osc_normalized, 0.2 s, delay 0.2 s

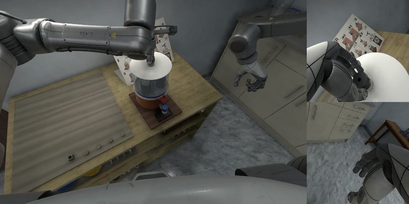R 490 -467 204, 0 0 -100, -51 -86 0, 42, tips 14 22 134, 26 79 135, 7 80 135, -11 44 71. L 594 -43 316, -1 -2 -100, -100 8 1, 33, tips 14 -24 134, 26 -74 135, 6 -73 135, -11 -43 71. Base. Head -6 56. Camera 127 -11 668, 56 -5 -83, -10 -100 0

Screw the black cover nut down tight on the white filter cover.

[0.000, 0.000, 0.000, 0.000, 0.000, 0.000, 0.19, 0.000, 0.000, 0.000, 0.000, 0.000, 0.000, 0.000, 0.000, 0.000, 0.000, 0.000, 0.000, -0.002, 0.000, 0.002, -0.001, 0.002, -0.021, 0.68, 0.004, -0.038, -0.009, -0.003, 0.021, -0.007, 0.000, 0.014, -0.004, 0.000, 0.000, -0.006, 0.000, 0.000, 0.000, 0.000, 0.000]
